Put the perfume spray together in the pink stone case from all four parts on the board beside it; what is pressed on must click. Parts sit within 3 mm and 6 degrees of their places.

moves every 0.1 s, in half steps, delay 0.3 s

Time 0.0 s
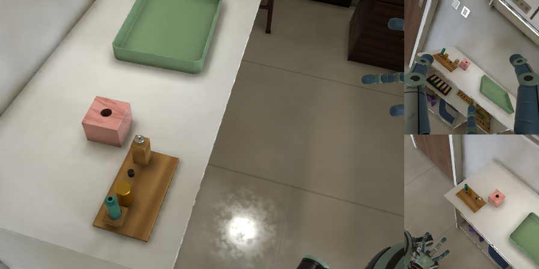C553 R587604369401511505503489599142t500418647i571541647m429541647e615525332

hold
B505500500
B518500500
B534500500
B545500500
B549500499
B542500499
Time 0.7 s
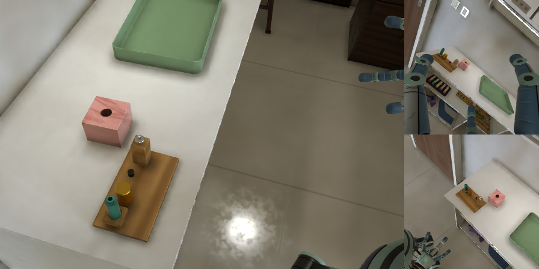C553 R584604371401511505503489599142t500418647i571541647m429541647e613525334

B529500500
B512500500
hold
hold
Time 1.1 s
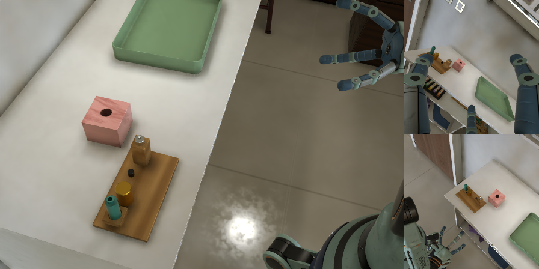C553 R567604384401511505503489599142t500418647i571541647m429541647e597525345

hold
hold
hold
hold
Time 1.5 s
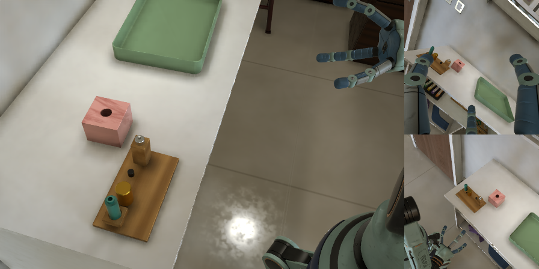C553 R567604384401511505504489599142t500418647i571541647m429541647e595525347

hold
hold
R479508490505494493500t500505500i495497500m505497500
R459514481511486486500t500512500i490494500m510494500
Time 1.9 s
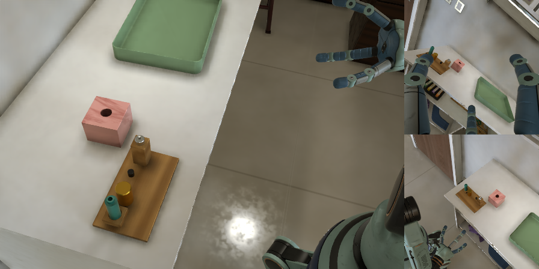C553 R567604384401511505504489599142t500418647i571541647m429541647e595525347

R441520472515482481500i490494500m510494500
R432522467518478478500t500509499i491495499m509495499
R431522465519478475500t500506500i491495500m509495500
R430522464520478474500t500506500i490495500m510495500
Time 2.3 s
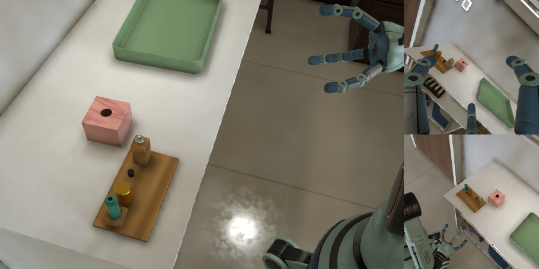C553 R561606381402518499496484599130t500426647i563536647m437536647e592524345

R428520465520478474500t500506500i490494500m510494500
R426520465519476475500t500507500i490494500m510494500
R429518466519478475500t500507500i490494500m510494500
R429518466520478474500t500508500i490494500m510494500
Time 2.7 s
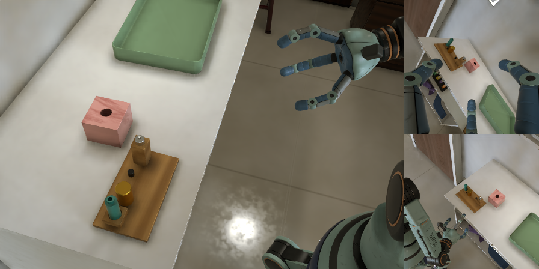C553 R545612373408536487476472593108t500435647i552530647m448530647e582521335

R428518465520478474500t500508500i490494500m510494500
R428518465519478475500t500509500i490494500m510494500
R427518467519478475500t500509500i489494500m511494500
R426520465519478475500t500511500i489494500m511494500
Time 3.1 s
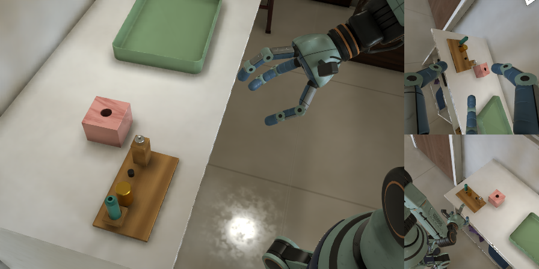C553 R530617365420556478454466582083t500444647i541523647m459523647e576519321

R426520465519478475500t500512500i494497500m506497500
R426522465519478475500t500512500i495497500m505497500
R426524465520478477500t500512500i497498500m503498500
R426526464520478477500t500503499i495497498m505497498
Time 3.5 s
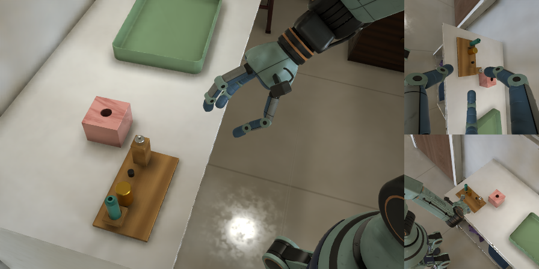C553 R514622358436573475435467568057t500456647i528517647m471517647e578518314

R424528465520476477500t500511496i483490493m517490493
R424530465520476477500t500503499i496498499m504498499
R424532465520478477500t500512497i489493495m511493495
R425536462520478477500t500499502i508505503m492505503
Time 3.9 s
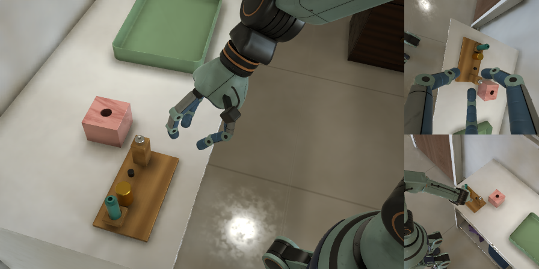C553 R498628350456587477419472551042t500467646i524514646m476514646e576518317

R425540462520478477500
R425542462520478477500
R426544464520478477500
R427546463518478478500i502501501m498501501
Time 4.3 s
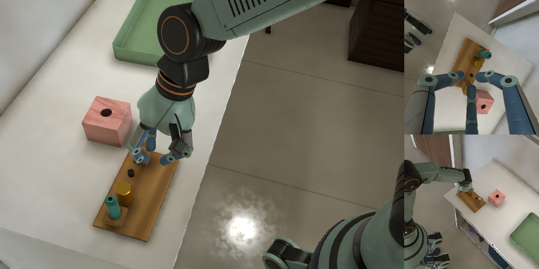C553 R483635342476596485407482532027t500475645i517510644m483510644e563522324

R442538469515482481500
R458528479512486487500
R479514490506494495500
R494504496
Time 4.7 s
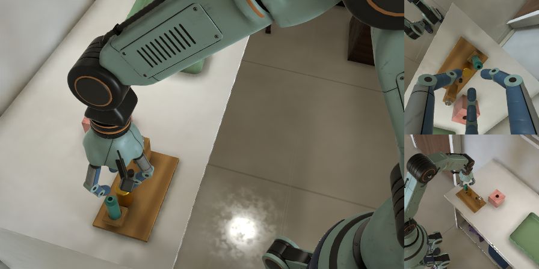C553 R467645335496600496401496515039t500472646i524514646m476514646e542531325

hold
hold
R504516500t500503500i498498500m503498500
R508532498t500503499i495497498m505497498
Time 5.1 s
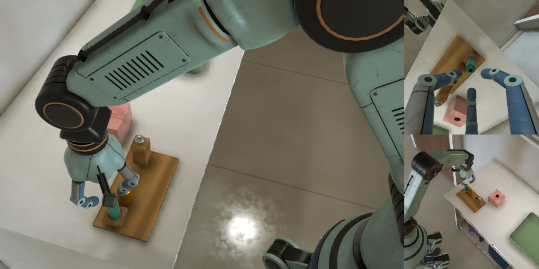C553 R463648333500600500401500511040t500472646i524514647m476514647e534536323

R505542497t500503500i498499500m502499500
R502544499t500503499i495497498m505497498
R502538499t500503501i498499501m502499501
R502526499t500503501i497498501m503498501
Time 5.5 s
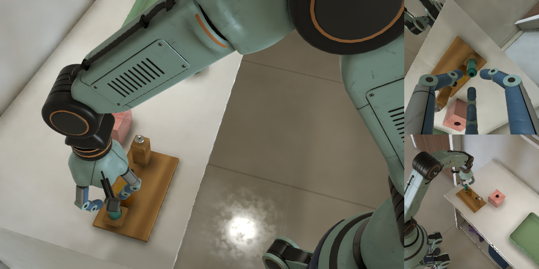C553 R464652332500600500401500511034t500474646i521512646m479512646e533537324

R500512500t500503501i498499501m502499501
Rt500505500i496498500m504498500
Rt500505500i496497500m504497500
Rt500505500i496498500m504497500
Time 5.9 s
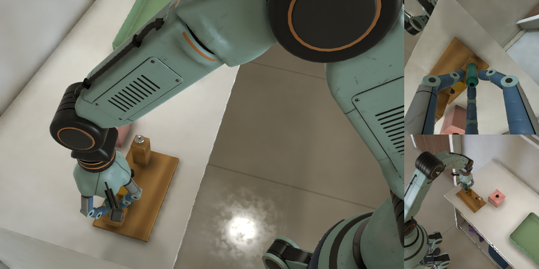C553 R464659332500600500401500511028t500478647i519511647m481511647e530540324

Ri499500500m500499500
Rt500505498i494496497m506497497
Rt500509495i487493493m513493493
Rt500513493i483490490m517490490
